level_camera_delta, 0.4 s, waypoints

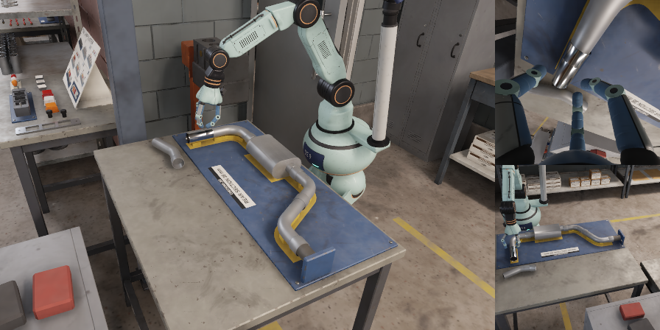R -138 652 1329, -19 98 -10, 50 1 -87, 45, tips 0 -60 147, 12 7 147, -14 8 147. Base. Camera 748, 2 53 85, 100 -4 0

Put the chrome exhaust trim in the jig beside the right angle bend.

R504444501500500500504t500500500i503501500m497501500 B500500500
